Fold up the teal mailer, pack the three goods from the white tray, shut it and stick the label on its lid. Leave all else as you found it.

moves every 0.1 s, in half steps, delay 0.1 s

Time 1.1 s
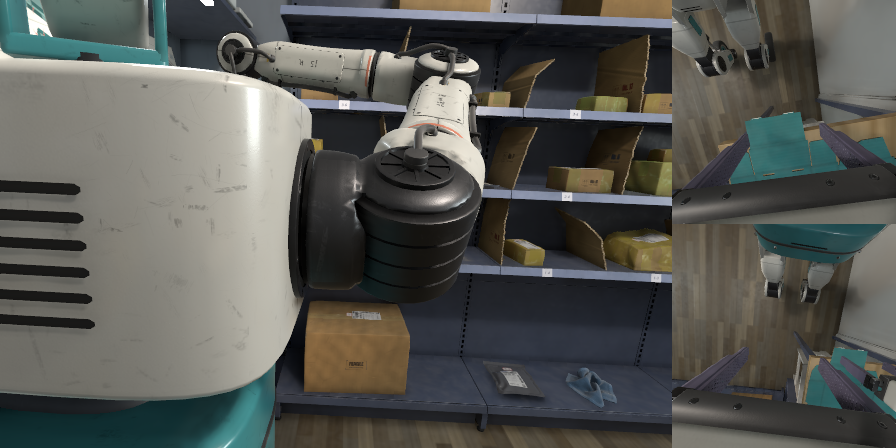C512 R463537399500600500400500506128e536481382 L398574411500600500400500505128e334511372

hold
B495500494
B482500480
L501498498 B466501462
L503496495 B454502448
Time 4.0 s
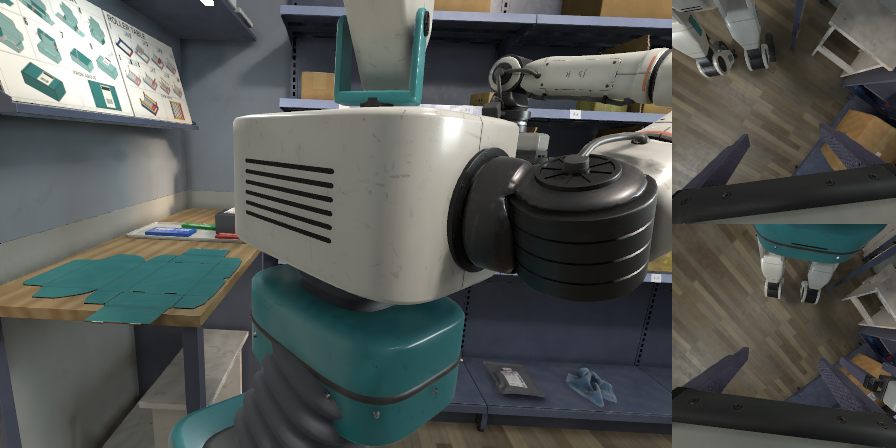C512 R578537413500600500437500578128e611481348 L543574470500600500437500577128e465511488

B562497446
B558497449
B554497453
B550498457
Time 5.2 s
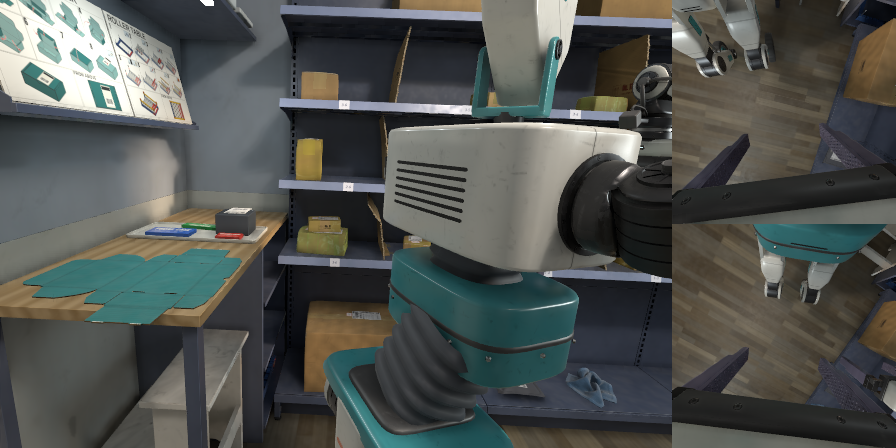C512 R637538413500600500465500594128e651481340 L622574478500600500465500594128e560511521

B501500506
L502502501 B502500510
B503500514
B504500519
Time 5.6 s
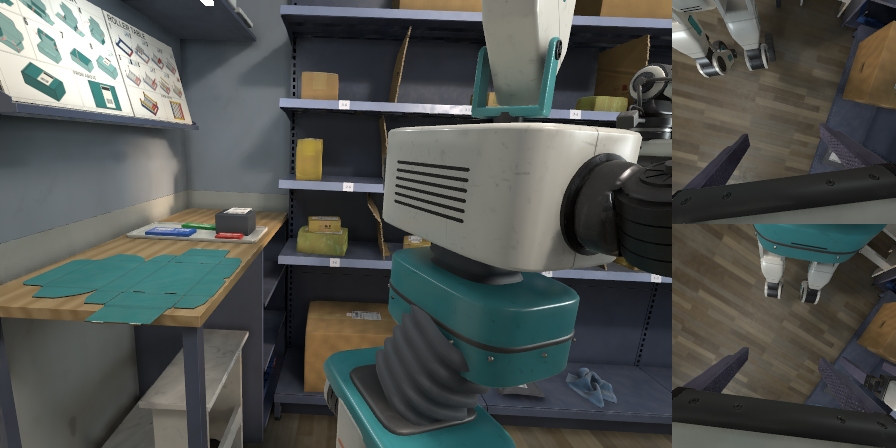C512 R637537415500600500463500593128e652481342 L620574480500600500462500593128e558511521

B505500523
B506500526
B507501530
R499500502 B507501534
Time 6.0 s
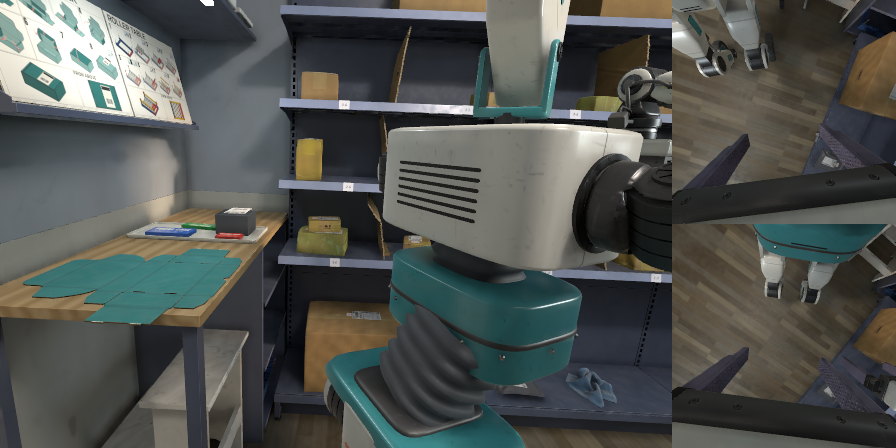C512 R637537423500600500456500590128e656481350 L615574486500600500456500590128e551511522

L499500502 B508500538
B509500542
B509500546
B510501549
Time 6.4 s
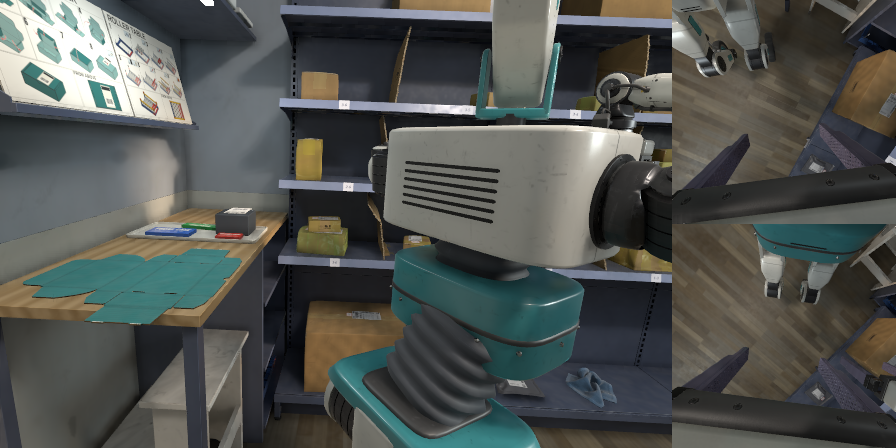C512 R635537435500600500445500584128e663481364 L605574495500600500445500584128e538511523

B511501552
B511500555
L500500500 B512500559
L498500499 B513501562
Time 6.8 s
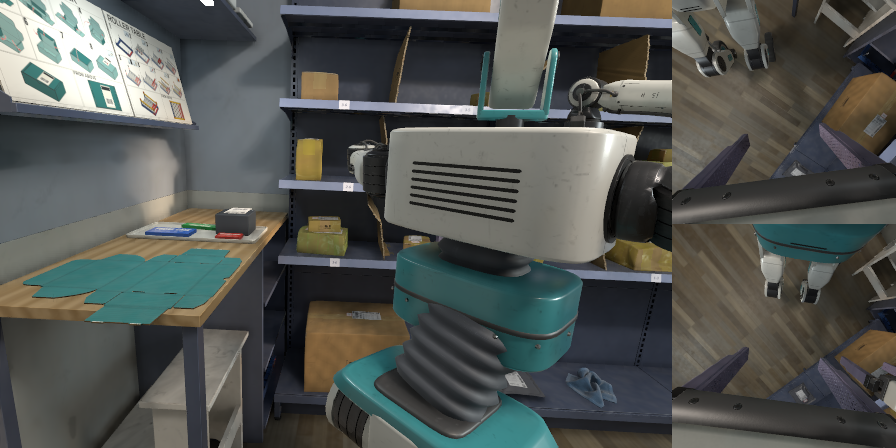C512 R630537451500600500432500573128e669481385 L591574505500600500432500573128e520511522

B513501564
B514501567
B515501570
B515501572
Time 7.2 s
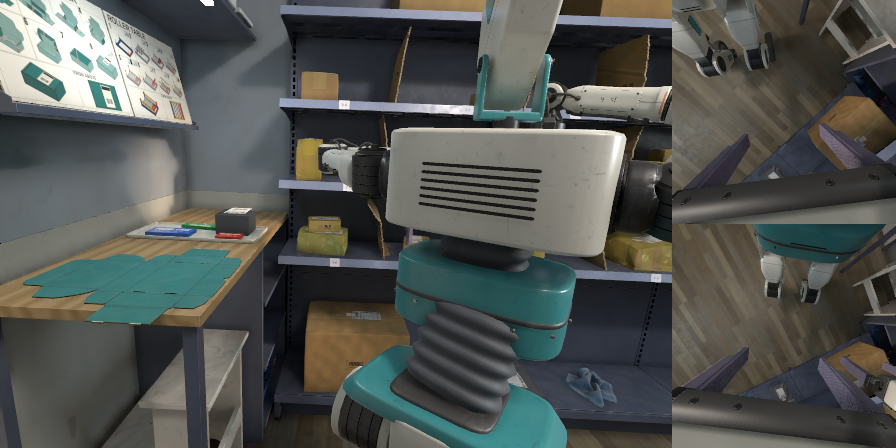C512 R620537468500600500419500558128e672481412 L571574514500600500418500558128e499511516

R499500502 B515501574
B515501576
B516501578
B517501579
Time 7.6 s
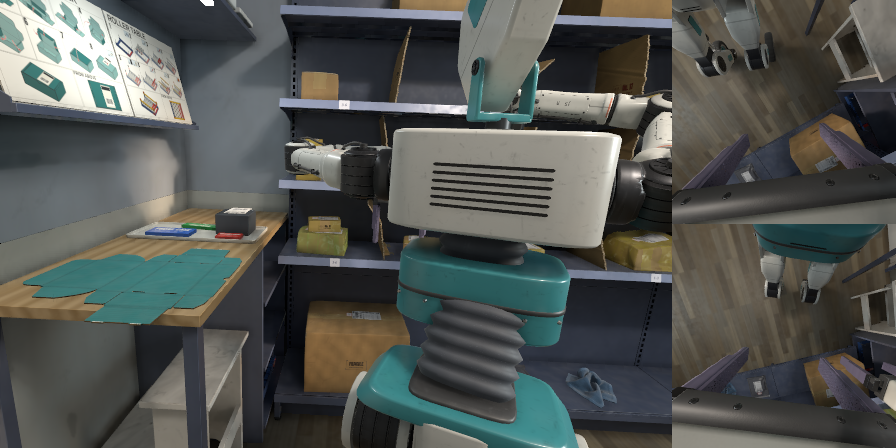C512 R605537486500600500407500538128e669481443 L547574519500600500407500538128e476511505

B517501581
B517502582
L498500499 B517502583
B517501584
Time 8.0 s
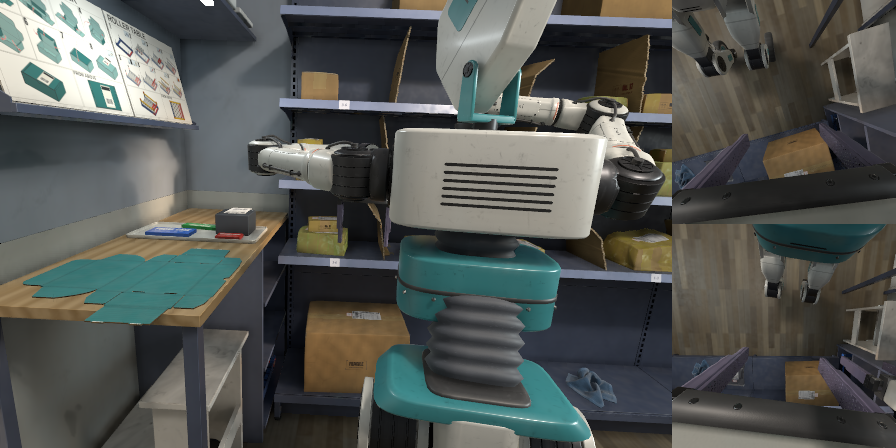C512 R584537501500600500401500513128e657481474 L520574518500600500401500513128e456511487

B517501585
B518501586
B518501586
B518502585
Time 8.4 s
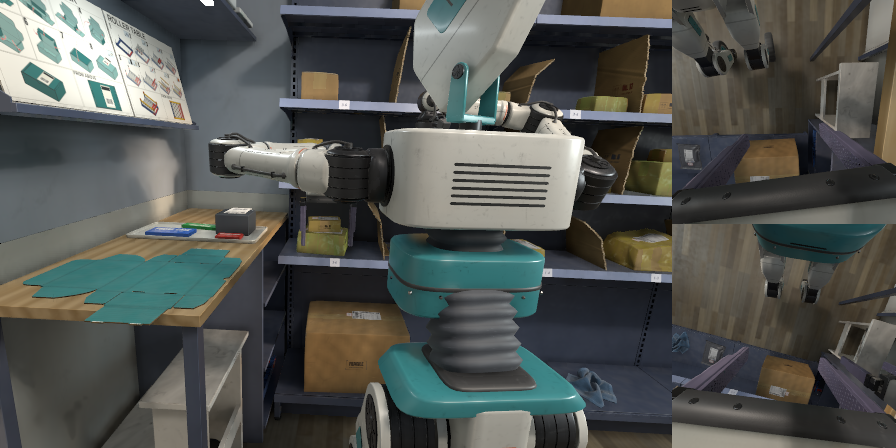C512 R560537510500600500401500487128e637481504 L493574509500600500401500487128e439511462

B517502585
B517501585
B517501585
B518501584
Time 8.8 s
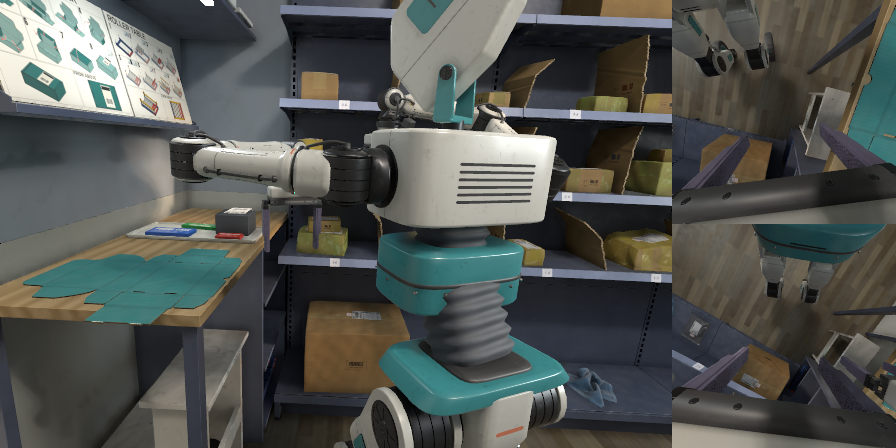C512 R534537512500600500408500461128e610481526 L470574494500600500408500461128e430511435

B517502583
B517502581
B517501580
B516501579
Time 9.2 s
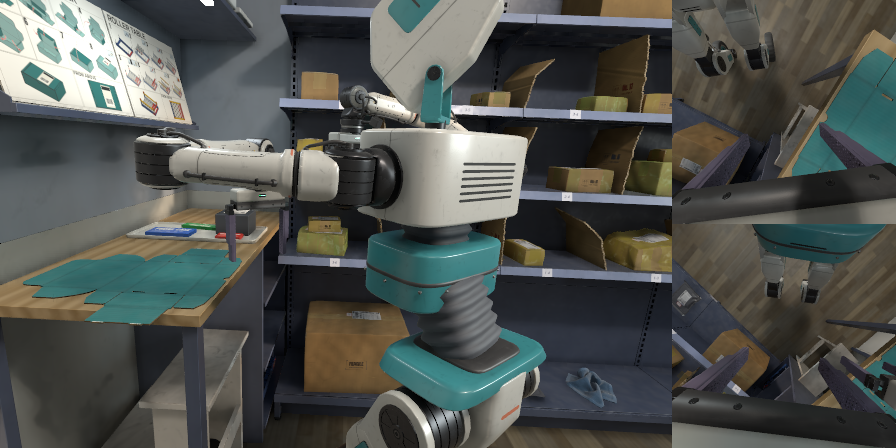C512 R508537508500600500421500439128e578481541 L451574474500600500421500439128e428511406

B515501577
B515501575
B515501573
B515501571
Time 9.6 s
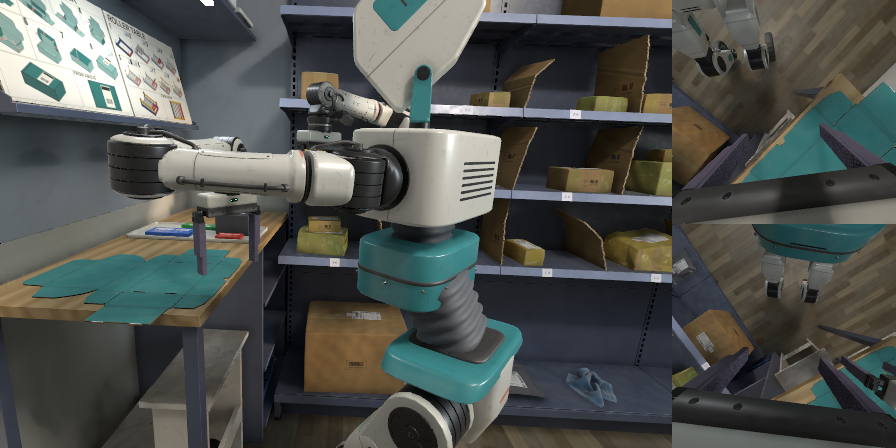C512 R487537499500600500437500422128e547481547 L439574452500600500437500422128e433511380

B514501568
B514501565
B513501563
B512500560
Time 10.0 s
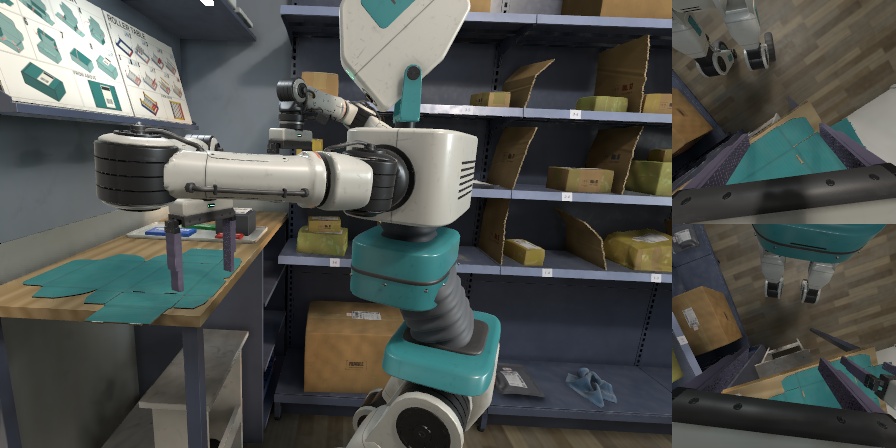C512 R470537486500600500455500411128e518481546 L433574431500600500455500411128e442511359

B512500557
B511500554
L499500502 B510501550
B510501547
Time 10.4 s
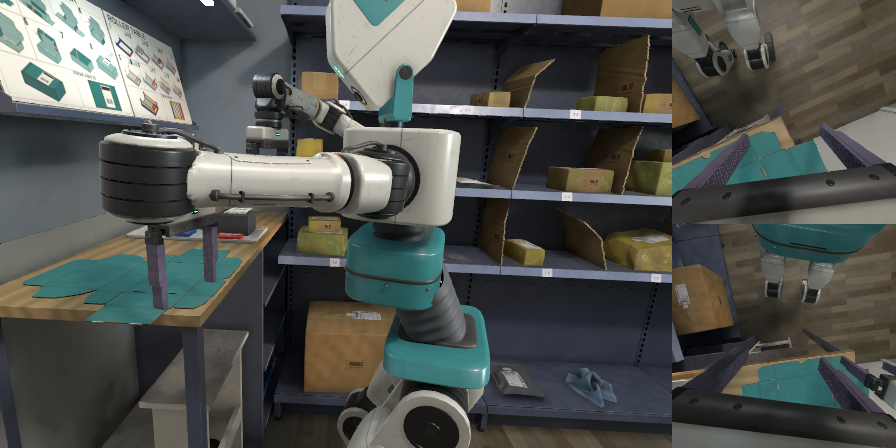C512 R459537474500600500471500404128e495481541 L432574413500600500471500404128e453511343

B509500543
B508500540
R501500503 B507500536
B507500532
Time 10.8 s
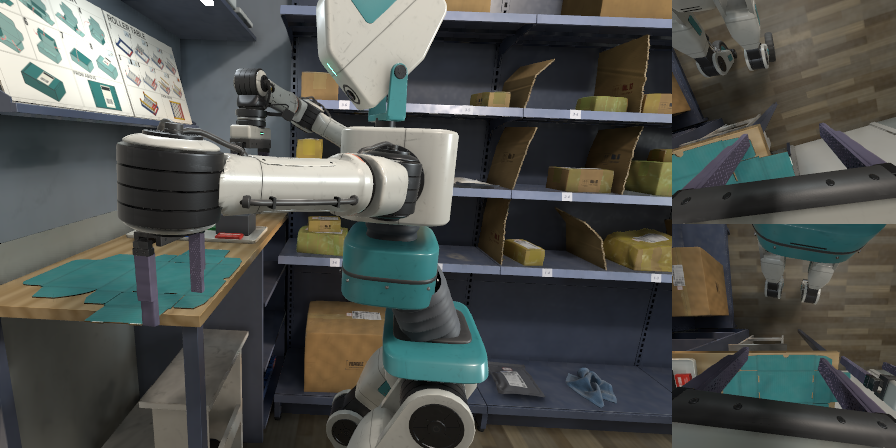C512 R451537463500600500484500401128e478481534 L433574399500600500484500401128e463511332

B506500528
B505500524
B504500520
B503500516
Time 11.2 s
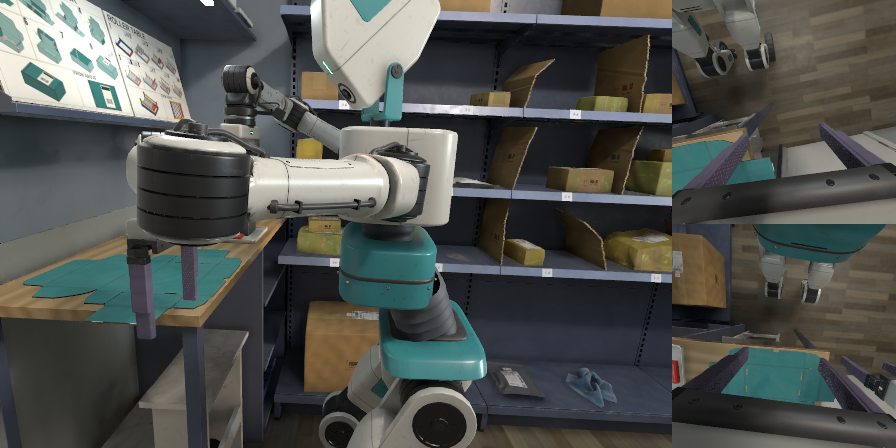C512 R448537456500600500492500400128e467481528 L434574390500600500492500400128e471511326

L499500502 B503500512
B502500508
hold
R502500501
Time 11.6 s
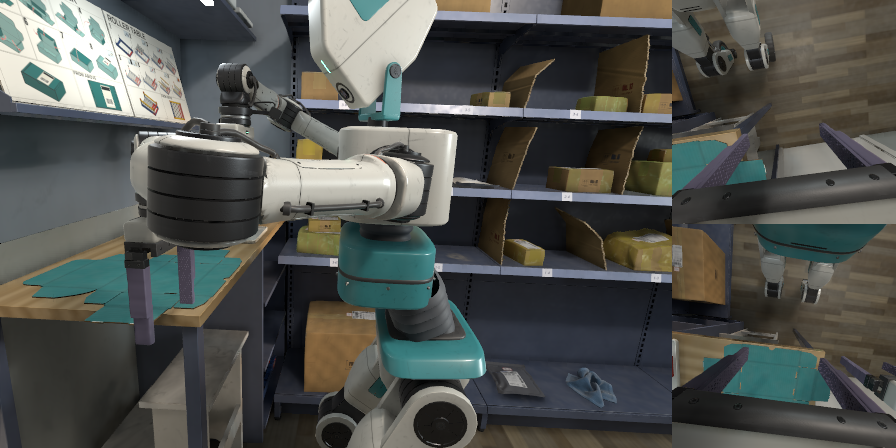C512 R446537453500600500495500400128e463481525 L435574387500600500496500400128e474511323

hold
hold
hold
R502502501500504500497 L502496515514486492493
R502506504499508502488 L505492534527468484479
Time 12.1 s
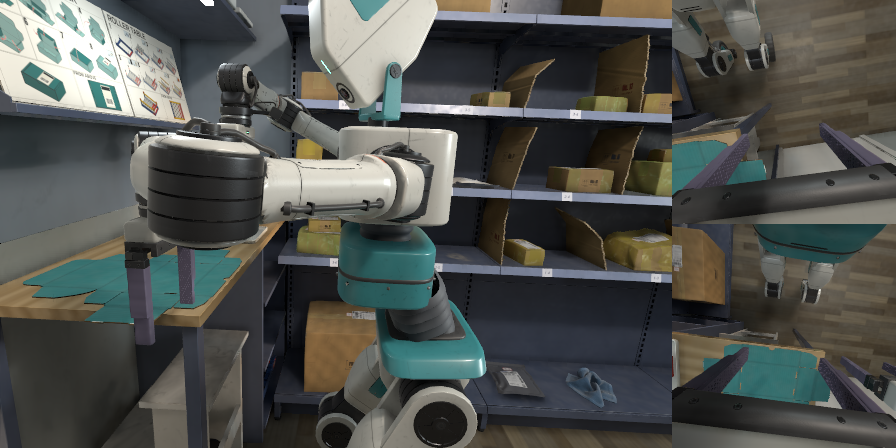C512 R446537453500600500495500400128e463481525 L435574387500600500496500400128e474511323

R501510506499512502500 L507486552542452472500
R502512508499518502478 L506480568554440463468
R504516509496522502500 L504472571557434458500
R505518510496524502482 L503466570555432454485
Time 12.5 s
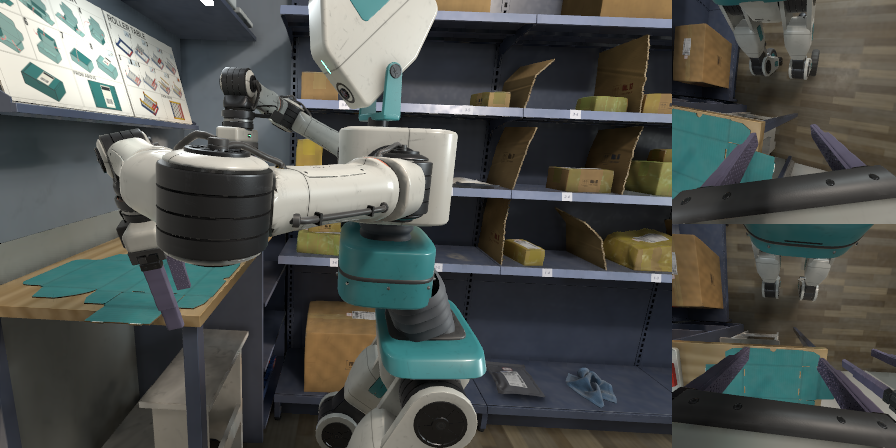C512 R447539454499600499486499401113e463481528 L436571398514594532532527409093e477514321

R504518512498524503500 L499462568553434451500
R502518511498524503490 L494458565552436448485
R504516509498524503500 L488456563553438443500e530516483
R505516510496524502490 L484456563550442440484e525518487
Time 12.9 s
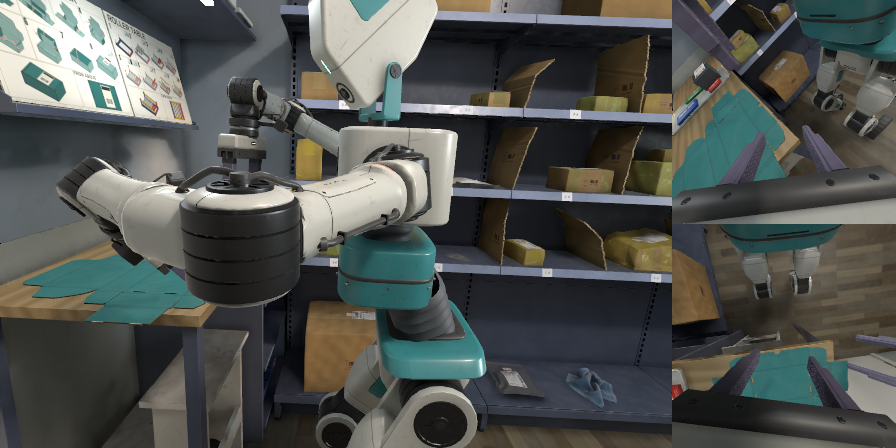C512 R448543456496600497468496405085e465482532 L436563413516565574581534453063e484520317

R505518510496524502500 L474456559547442437500e520520491
R504518512498524503490 L466458557542442434482e515522495
R504518512498524503500 L454464554534442432500e506514499
R505518510498524503489 L444472550527440432482e496502502
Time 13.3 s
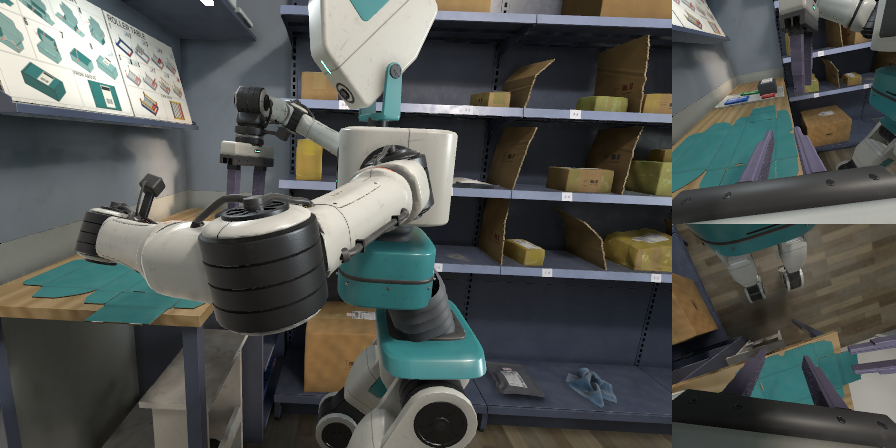C512 R449547459493600496451493413065e466482536 L430553427499530595600496502029e488524315

R504516509496522502500 L440484542519442436500e488488504
R504514509496520502500 L442492534514446440500
R504514509498522503490 L441494529514444440496
R502516511498524503500 L434492525519438436500
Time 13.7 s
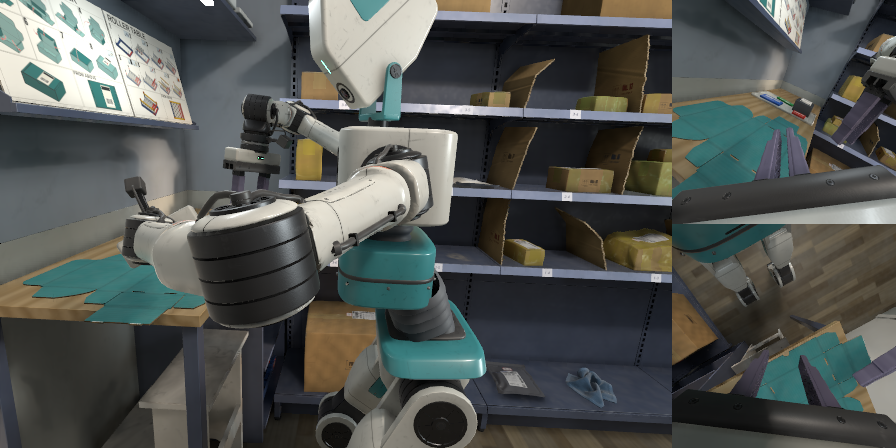C512 R450551461490599495437490423054e468483539 L417550436469522593576447538011e485522316

R504518512496524502490 L431492515527432439500
R505518510496524502500e508496510 L429496504531428444500
R504518509498524503490 L432502502532426449500
R504516509498524503500 L438510503530426453500
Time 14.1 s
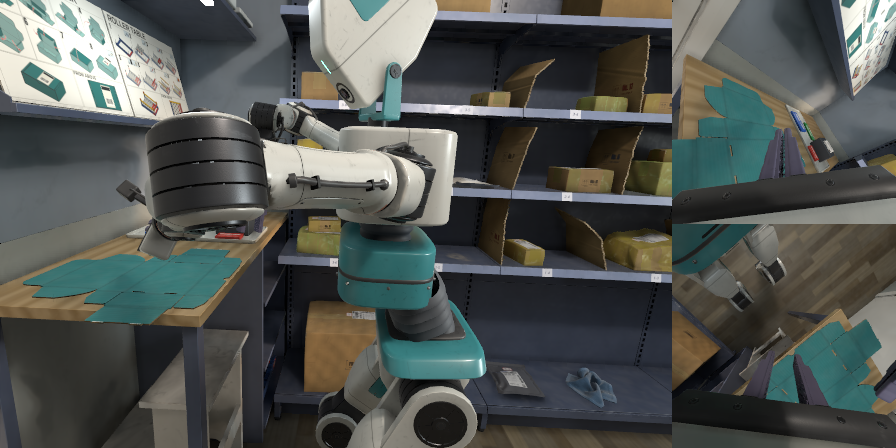C512 R450555464487599495424487437034e469483541 L402548440438527574520414548003e473507325

R504518512496524502490 L455524511524434447500
R504518512496524502500 L475540524519452436500
R505518510498524503492 L494548536522466429500
R502520511498524503500 L506546542527470425500
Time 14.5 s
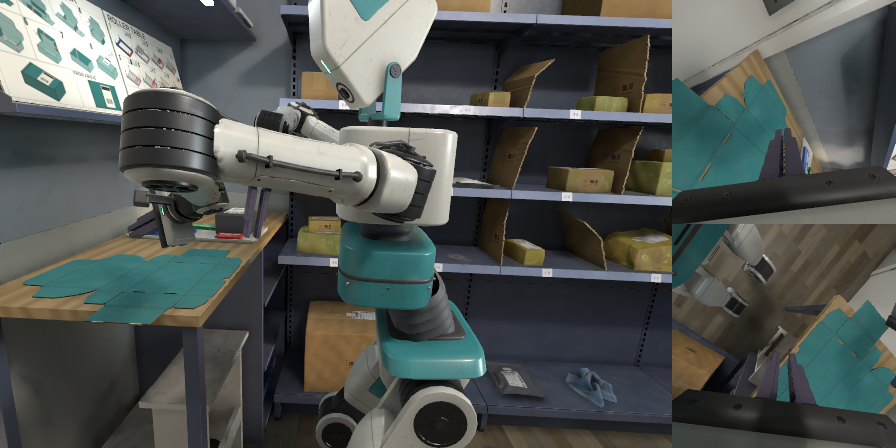C512 R451559466484599496414483453014e470483543 L392553443424545547463411527003e460501341

R505524510498524503500 L516542546531472425500
R505528510496524502500 L522532552536470425500
R505532510496524502500 L522526552538466425500
R502536511498524503500 L522520554541464424500
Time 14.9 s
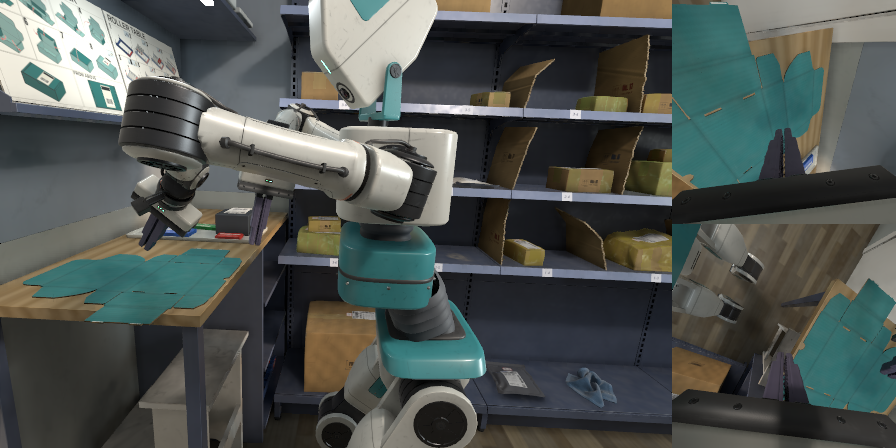C512 R452564468480598497407480470003e470484544 L395562453448572546418443495003e454498352

R502538511498524503500e495506497 L521514549537468434500
R505538510498524503500 L515506536529474450500
R505536510498524503500 L509512523519482470500
R504534509496522502500 L504530509
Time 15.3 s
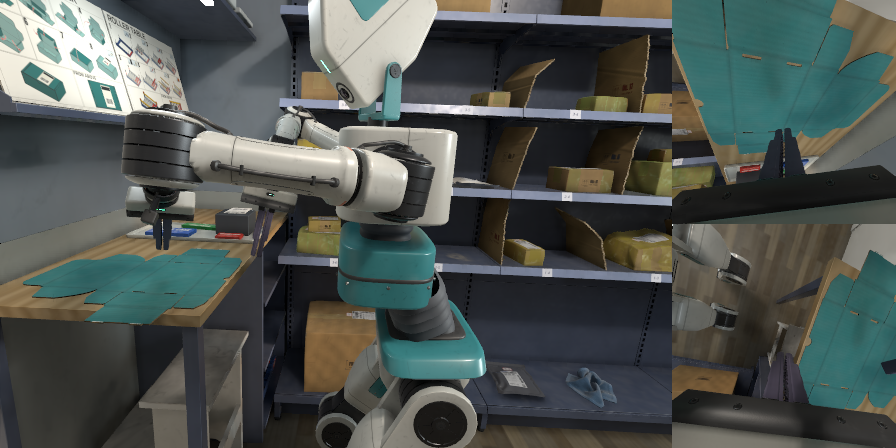C512 R453572471478597499403478489003e469486544 L399565463472577557407493464003e451506358

R503528507496516502500 L502544501502500497500
R501518506499512502500 L500546500
R502510504 L500534500
R502504501500502500500 L500516500499500502500
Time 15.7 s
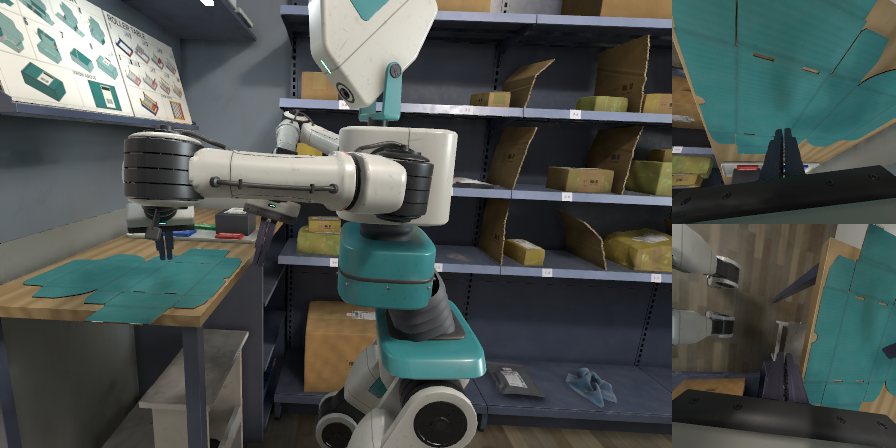C512 R454578472476597500403476502003e467489543 L399573464475577559408501461003e450511358

R500500500
hold
hold
hold
L494524501
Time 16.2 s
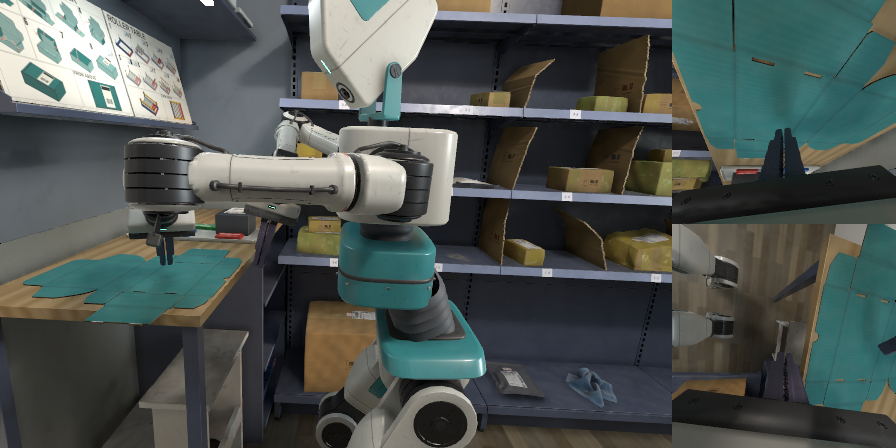C512 R454579473476597501403476503003e467489543 L399576464475577559408500461003e450512358

L491546504
L493550503e497518508
L497536501
L506520499
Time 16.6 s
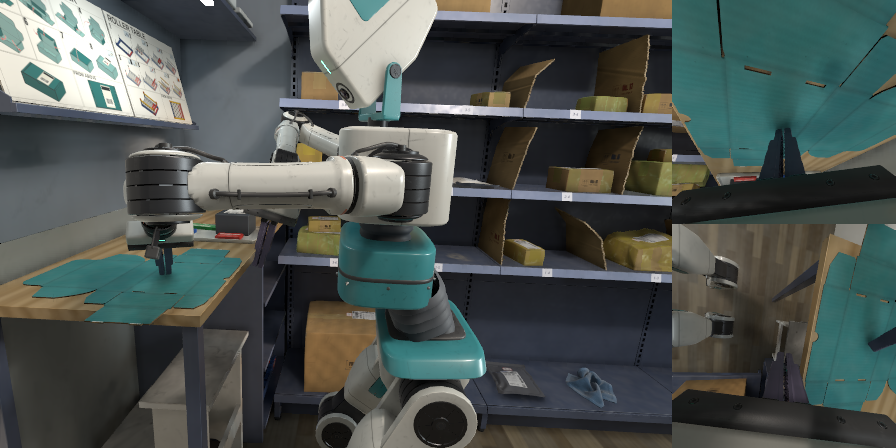C512 R454579473476597501403476503003e467490543 L398583465475577559408500461003e449516360

R499504502 L511520498
R498524503 L525520497
R498542503e487518494 L543520496
R496550502e485522493 L553522498
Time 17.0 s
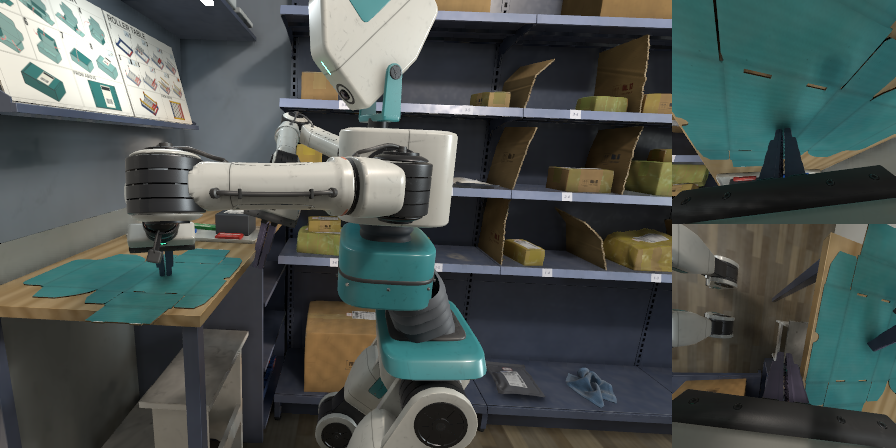C512 R454581473476597501403476503003e467491543 L399583465473575560408499460003e450515359

R495548504500498500500e489524495 L552522497
R496530502 L537522498
hold
hold
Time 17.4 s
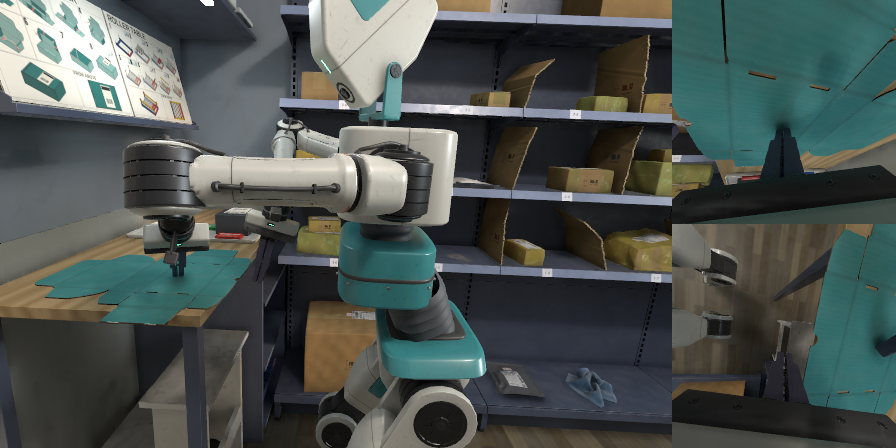C512 R453590473476597501403476502003e464495542 L406583465472575560408498460002e451513356

hold
hold
hold
R500500500
R490500501 L508524498
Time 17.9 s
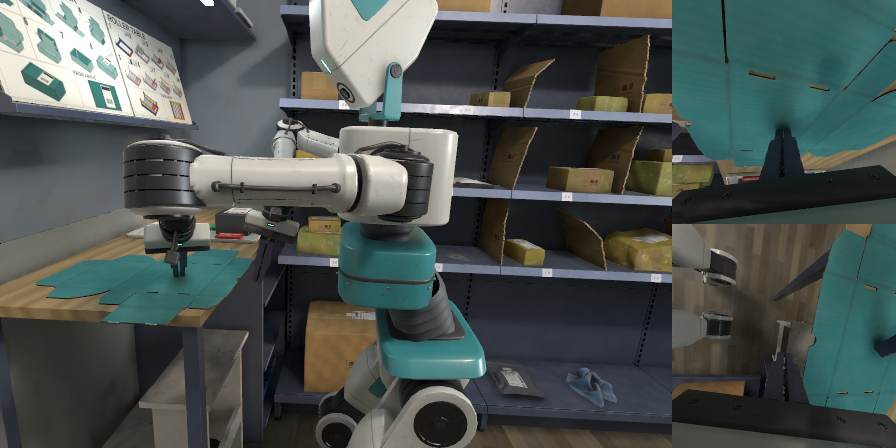C512 R453590473476597501403476502003e464495542 L406583465473575560408499460003e451513356

R475502503 L503528495
R465504504 L500530496
R466504502
R476496501
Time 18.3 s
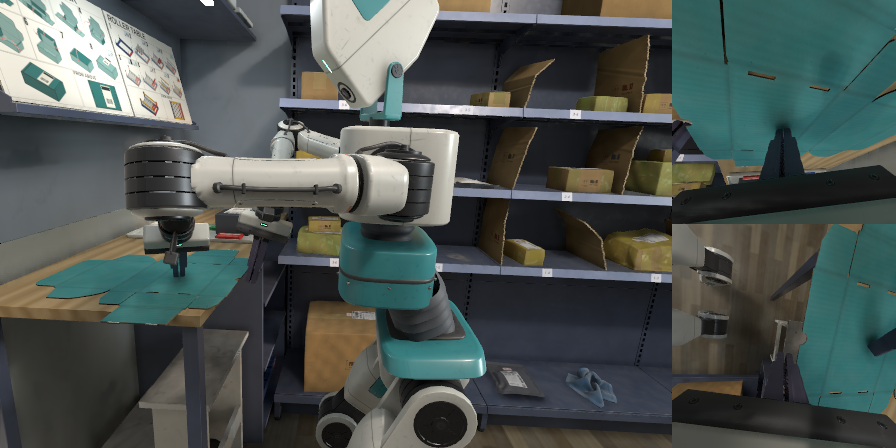C512 R448590474476597501403476502003e465496543 L406583465473575561408499461003e451514356

R486480500
R486466500
R480460502
R473456502
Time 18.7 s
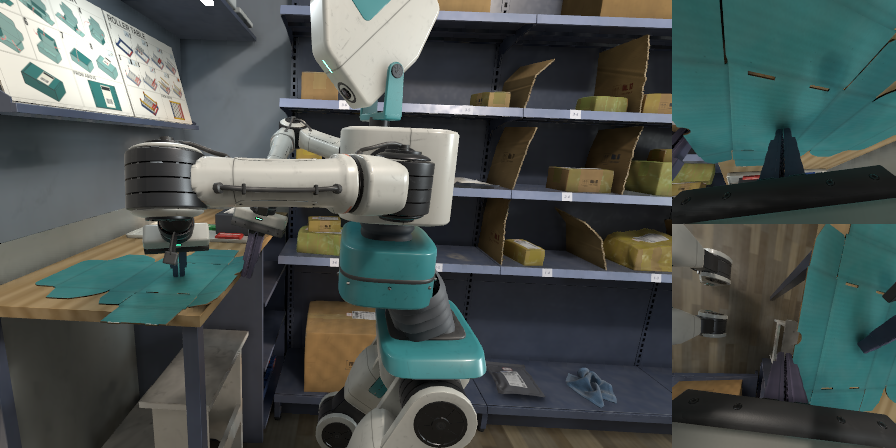C512 R446586474477597501403477502002e466494543 L406583465474575561408499461003e451514356

R464454501500500500500
R455458500499500497500
R445462501499500497500
R439472499499500497500e498490492
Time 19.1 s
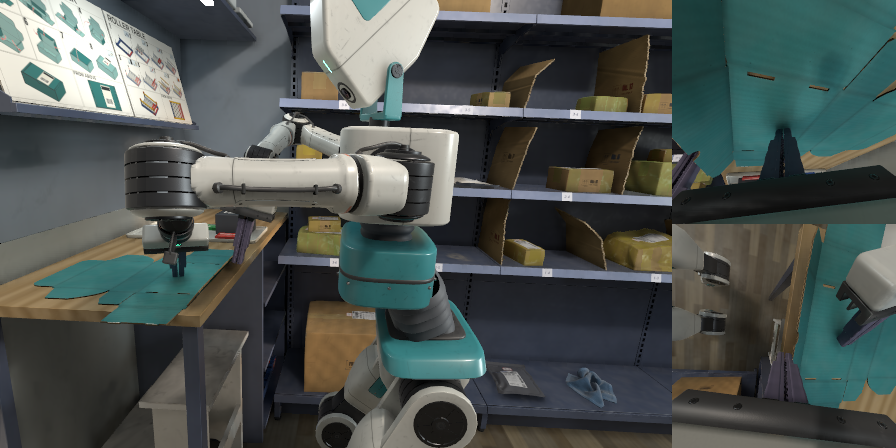C512 R439577474479598501402479502002e468491545 L406583465473575561408499461003e451514356

R438484501499500494500e494494487
R442496501498500492500
R445506501500500493500
R452512500499500494500
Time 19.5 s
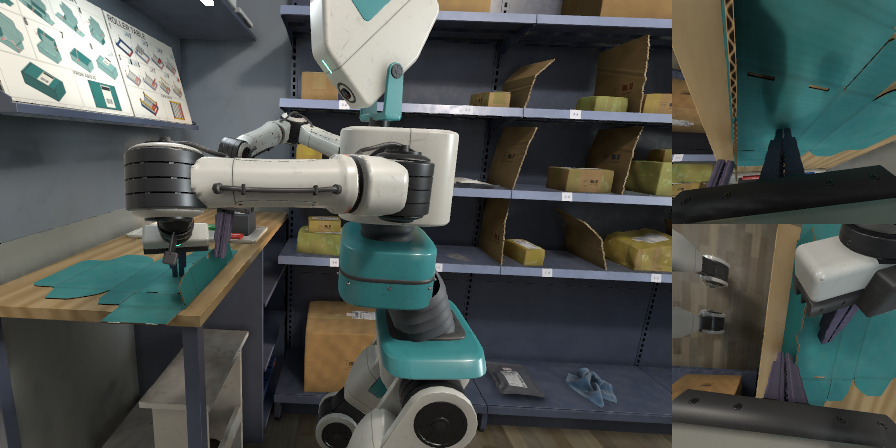C512 R427575474485599500401485502002e466491542 L406583465473575561408499461003e451514356

R464516501499502494500
R473518502499502497500
R480518502500500500500
R480522502
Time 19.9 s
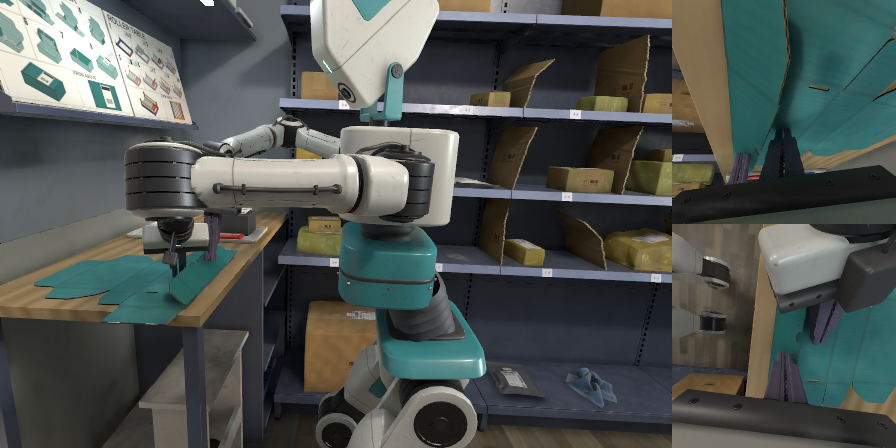C512 R422577474490600500401490502001e463494539 L406583465473575561408499461003e451514356

R480526502
R483530501
R483534501
R483538501
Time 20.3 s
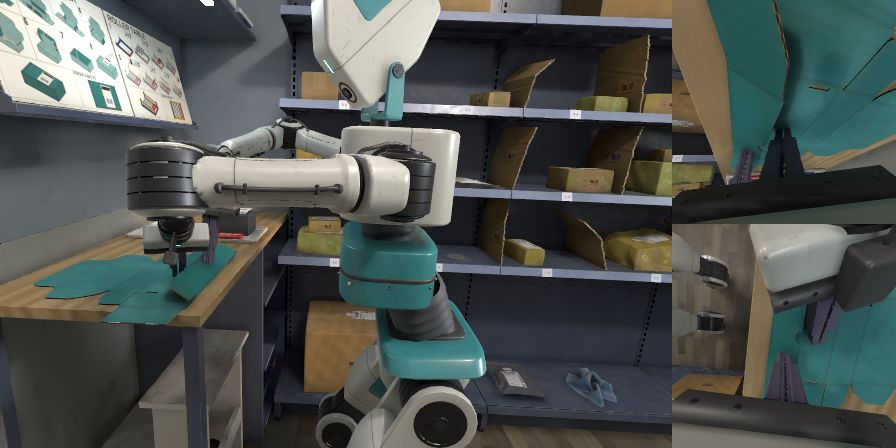C512 R421579474490599500401490502001e463495538 L406583465473575561408498461003e451514356

R485540502
R485540502
hold
R487538501
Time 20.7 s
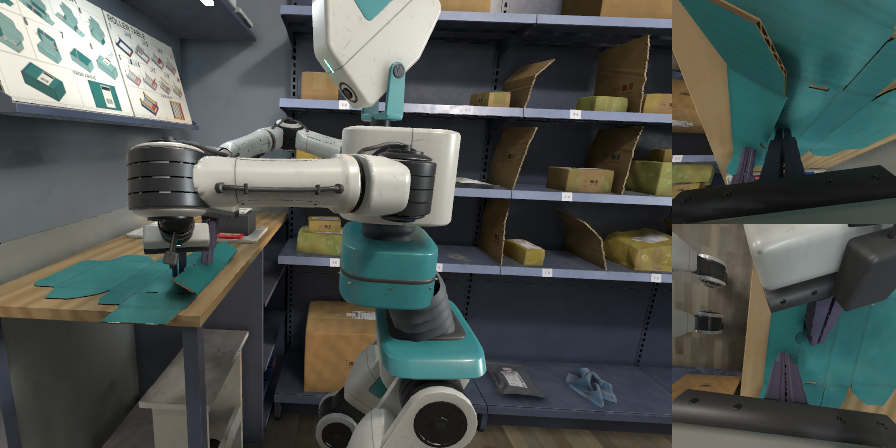C512 R420580474489599500401489502000e462496538 L406583465473575561408498461003e451514357

hold
hold
hold
hold
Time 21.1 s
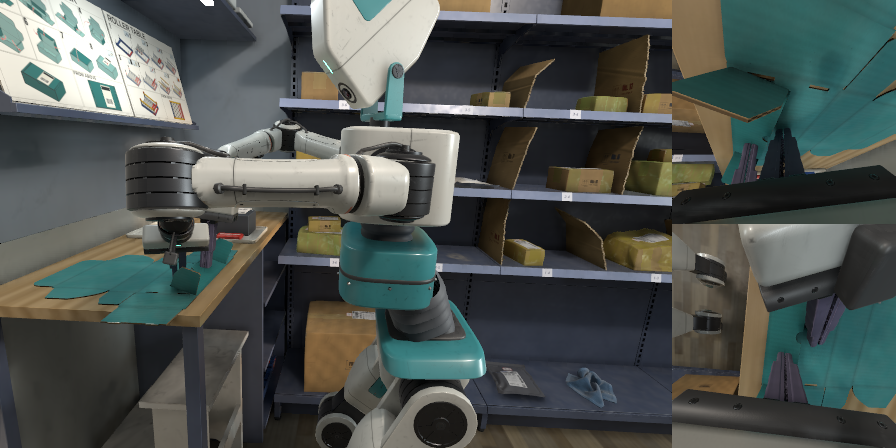C512 R419582474489599500401489502001e462497538 L406583465473575561408499461003e451514356

hold
R499502502
R507480500
R529462499
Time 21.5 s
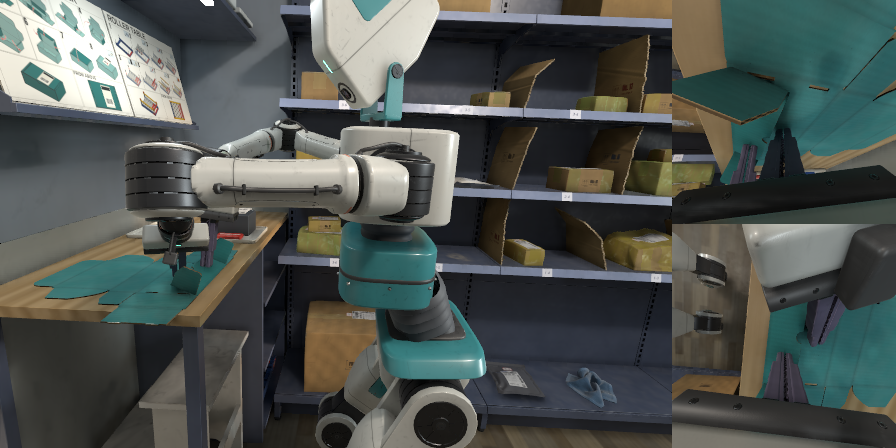C512 R420580474489599500401489502002e462496538 L406583465473575561408499461003e451514356

R549456501
R557476508
R556498519499500497500e522488528
R557520544501502491500e528500542
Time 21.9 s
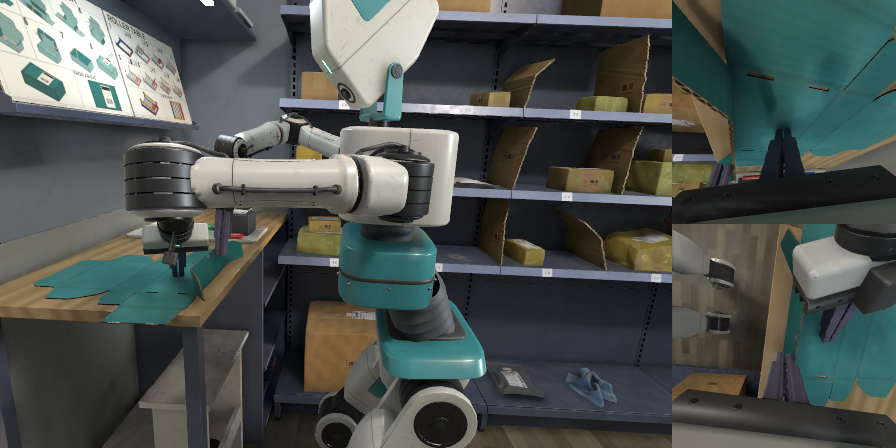C512 R431573475489599500401489502003e466492543 L406583465473575561408499461003e451514356

R556530564500504486500e537514557
R539534565500504486500
R519528552499504487500
R507518530
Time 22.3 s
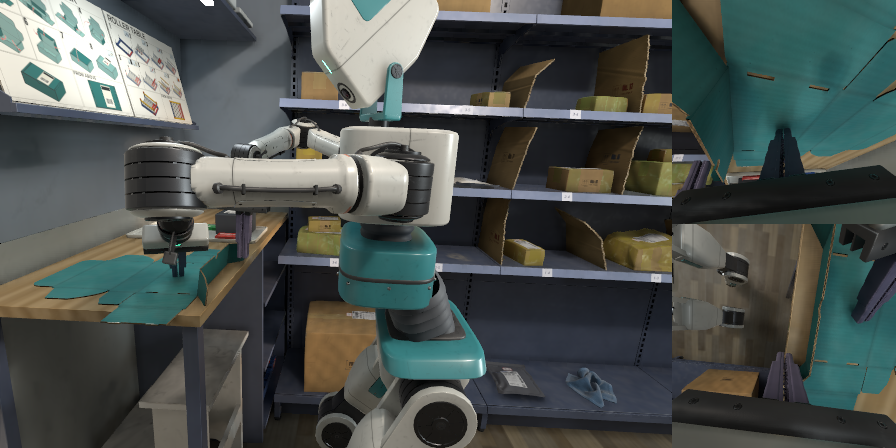C512 R441579488497600500400497505003e473494553 L406583465473575561408499461003e451514356

R501506510502502497500
hold
hold
hold
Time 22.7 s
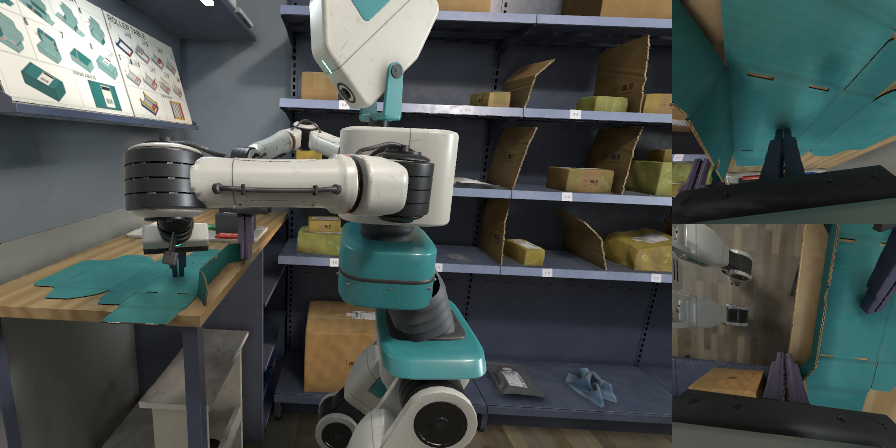C512 R442580490500600500400500506003e475495555 L406583465473575561408499461003e451514356

hold
hold
R494502501
R494504501
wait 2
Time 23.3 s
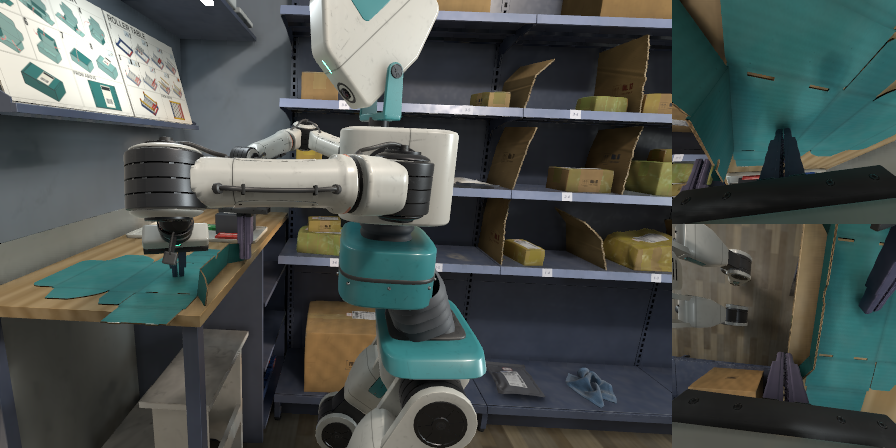C512 R441580490500600500400500506003e474495555 L406583465473575561408499461003e451514356

hold
R477510533498508499500
R456516562498518499500
R445514557498522499500
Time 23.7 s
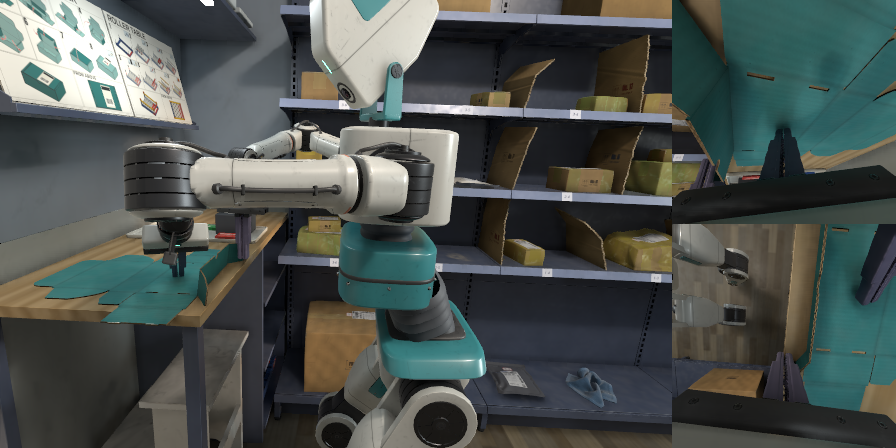C512 R438581495500600500401500511003e475496557 L406583465473575561408499461003e451514356

R438508534501524498500
R429510507501526498500
R428508483501526498500e456500453
R439504461502526501500e456492446
